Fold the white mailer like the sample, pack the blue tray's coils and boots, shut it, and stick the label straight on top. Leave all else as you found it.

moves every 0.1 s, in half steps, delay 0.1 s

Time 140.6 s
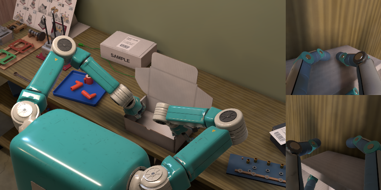C540 R541811559553577535418557500061t500463623i537500623m500538623r462500623e566746498 L488816595528583548474459587009t500515622i516500622m500492622r492500622e416737598

R509518496r505500499
R509518496r505500499
R511518495m500493500r505500499
R511518495
R511518495
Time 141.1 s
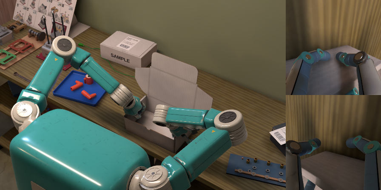C540 R541813559553577535417556501060t500463623i537500623m500537623r463500623e566748498 L488816595528583548474459587009t500515622i516500622m500492622r492500622e416737598

R511520493
R511524493
R511528493r504500500
R511530493
R511534493
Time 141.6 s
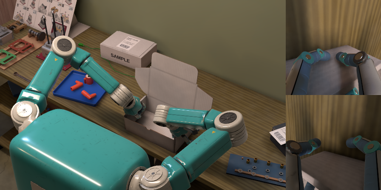C540 R541814559551578535416555500059t500463623i537500623m500535623r464500623e566748498 L488816595528583548473459587009t500515622i516500622m500492622r492500622e416737598

R511534495
R513536495m500496500
Rm500497500r503500500
hold
Rm500498500
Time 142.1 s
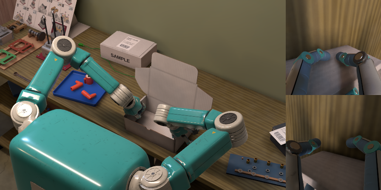C540 R540815559550580534415553499058t500463623i537500623m500535623r464500623e566748498 L488816595528583548473459587009t500515622i516500622m500492622r492500622e416737598

hold
R513532495m500499500r502500500 Lt500477485i469500477m500532473r530500474
R511530495 Lt500492496i488500494m500512493r512500493
R509526496502502491500m500499500 Lt500501500i501500500m500499500r499500500
R506520499m500499500 Lt500502500i502500500m500498500r498500500
R502512500502500493500r502500500 Lt500503500i503500500m500497500r497500500
R498504500501500496500m500500499 L497516503t500503500i504500500m500496500r497500500
R495496503501500498500 L499512502t500513500i514500500m500481500r481500500
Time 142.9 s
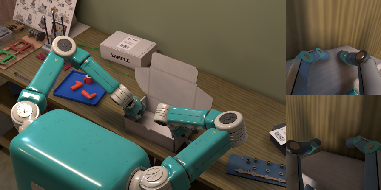C540 R540815559550580533415553498059t500463623i537500623m500535623r464500623e566748498 L488816595527583548473458587016t500519623i519500622m500489623r489500623e416737597

R491482504501498504500 L498504500503500497500t500520500i522500500m500469499r470500499
R488466503499494511500 L498494500501500498500t500514500i515500500m500475499r475500499
R491452498494492518500m500501501r499500500 L500478498500500502500i507500500m500488500r488500500
R492444494490490525500r498500500 L499460496496498507500
R493444489485492531500 L497446495488498511500m500501501r501500501e493462487
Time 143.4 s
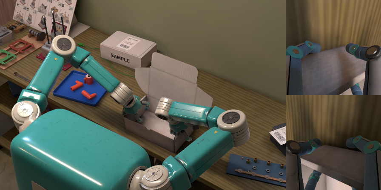C540 R538807559539586532410544492059t500463623i537500623m500536623r465500623e569743493 L488813595525585546474460588061t500537623i537500623m500462622r462500623e415734597

R495444487481494530500e511472470 L494440493483498515500
R498446484480494528500e510476473 L490440492477500516500
R504448483480492528500e512484472 L486442493472502513500
R514448480484486527500e515490467 L483448496470506512500
R521446478487480524500 L480450501469508510500
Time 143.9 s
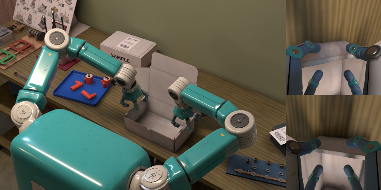C540 R537793555512598517403516480060t500463623i537500623m500537623r464500623e572738485 L485798593514595528478476594060t500537623i537500623m500463623r463500623e410726596

R530446472490474519500 L475448506472514505500
R536446470494470518500 L467448515476522502500
R539448474498470517500 L460448522482528501500
R535452477498472515500 L459448527483530498500
R526464481497478511500 L459448527485530498500
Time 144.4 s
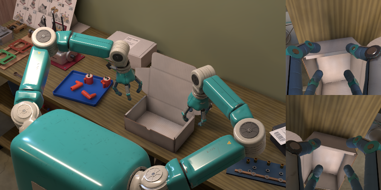C540 R545780549493599512409498458060t500463623i537500623m500537623r463500623e576737476 L478786595512599505494496600060t500537623i537500623m500463623r463500623e399727598

R515476486498486507500 L463454526487526497500
R506488492 L474466519491520496500e475498500
R501494498500498500500 L482478511493514498500
L491488504
hold
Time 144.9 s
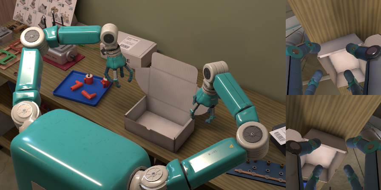C540 R549775546485599509415492448060t500463623i537500623m500537623r463500623e577737473 L469776601515598490516508598060t500537623i537500623m500463623r463500623e390727598

L500498498
hold
L498498499t500504500i504500501m500496500r496500500
L493498504500496502500t500510500i510500501m500490500r490500500
L484498510501492504500i509500500
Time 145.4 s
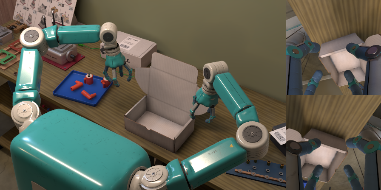C540 R549775546486599509415493448060t500463623i537500623m500537623r463500623e577737473 L469776601514599490515508599067t500541623i541500623m500460623r460500623e389727598

L471500517501484506500
L459500525502476508500
L449500534500470510500
L442502539500468510500
L436502543503466512500e463494493
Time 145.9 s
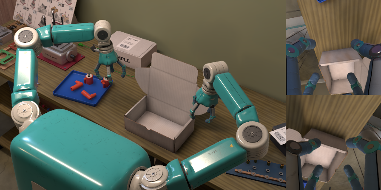C540 R549775546486599509415493448060t500463623i537500623m500537623r463500623e577737473 L459776608509599493495507600079t500546623i546500623m500454623r454500623e384727598

L436502543503464512500e467490490
L438500542503464512500e469498493
L438502542503464514500e472504495
L436502543503464512500e474502494
L436502543501466512500
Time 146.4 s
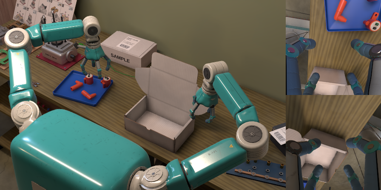C540 R549775546486599509415492448060t500463623i537500623m500537623r463500623e577737473 L440778621499600497458502591079t500546623i547500623m500454623r454500623e373727596

L438500542501466512500
L438502542503464512500
R500498498 L438502542503464512500
L436502543503466512500
L438502542503466514500e491500498
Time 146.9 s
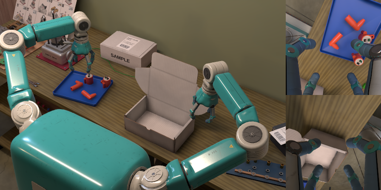C540 R549775546486599509415493448060t500463623i537500623m500537623r463500623e577737473 L423779633489599497431494573079t500546623i547500623m500454623r454500623e368729595

L440502542503466512500e496498499
L448500538502470510500
L454500530502474510500
L466500521502482508500
L479500514501488504500
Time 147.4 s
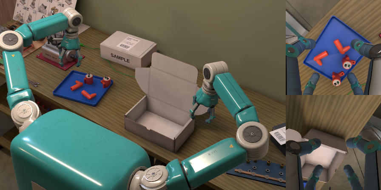C540 R549775546486599509415493448060t500463623i537500623m500536623r463500623e577737473 L410779642481598495416486552079t500546623i547500623m500454623r454500623e367729595

L489498507
hold
L500496498500500500500
hold
L500498498t500496500i496500500m500504500r504500500
L501500496500504500500t500491499i487500499m500513499r513500499
L503502495500510498500t500497500i497500500m500503500r503500500
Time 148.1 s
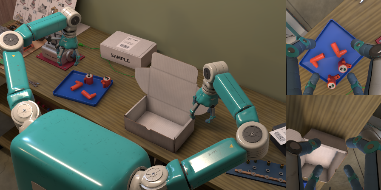C540 R549775546486599509415493448060t500463623i537500623m500537623r463500623e577737473 L408780643480598494415486550075t500544623i545500623m500455623r455500623e367730595

L506504492499516496500t500490499i485500498m500515498r515500498
L508506490499524496500t500502500i504500500m500496500r496500500
L512508489499530494500
L513510486498534492500
L515512486498536492500
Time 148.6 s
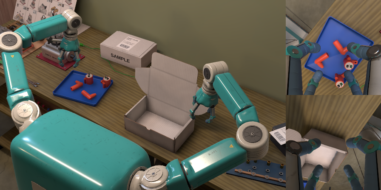C540 R549775546486599509415493448060t500463623i537500623m500537623r463500623e577737473 L411782641483598497427490567068t500541623i541500623m500459623r459500623e365731595

L515512486498538492500
L515512486498538492500
L513512486498536492500e493500498
L513512486499536494500
L515512484500536492500
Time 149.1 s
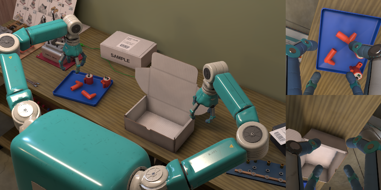C540 R549775546486599509415493448060t500463623i537500623m500537623r463500623e577737473 L415786638489599499454495588071t500542623i543500623m500457623r457500623e363732594

L520518483498538492500
L524524480498538492500
L534534471498536492500
L539538467498534492500
L539540467499532494500
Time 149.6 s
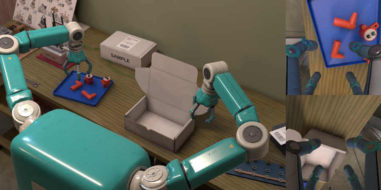C540 R549775546486599509415493448060t500463623i537500623m500537623r463500623e577737473 L423794632496600500487499599071t500542623i543500623m500457623r457500623e363735595

L538538470499528494500e514504507
L529528476499520496500e512502505
L516516483500512498500
L506506490
hold
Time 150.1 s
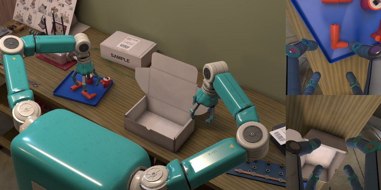C540 R549775546486599509415493448060t500463623i537500623m500537623r463500623e577737473 L430802626499600500506501600071t500542623i543500623m500457623r457500623e366736597

hold
hold
L500506500t500496500i496500500m500504500r504500500
L500516500i495500500m500505500r505500500
L500530500500498500500t500495500r505500500
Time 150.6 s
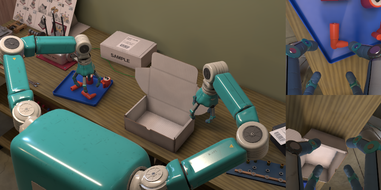C540 R549775546486599509415493448060t500463623i537500623m500537623r463500623e577737473 L431804626499600500506500600066t500540623i540500623m500460623r460500623e366737597

L502538500500496498500t500496500i495500500m500505500r505500500
L502544500500494498500t500496500i496500500m500505500r505500500
L502544500t500496500i496500500m500505500r505500500
L500542500500496500500t500496500i496500500m500505500r505500500
L500538498t500496500i496500500m500505500r505500500
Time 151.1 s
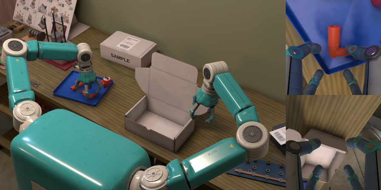C540 R549775546486599509415493448060t500463623i537500623m500537623r463500623e577737473 L431816627500600499502501600053t500533623i535500623m500466623r467500623e368742599

L500530498t500496500i496500500m500505500r505500500
L500522498t500496500i496500500m500504500r505500500
L500512498t500496500i496500500m500504500r505500500
Lt500496500i496500500m500504500r505500500
Lt500496501i496500501m500503501r505500500
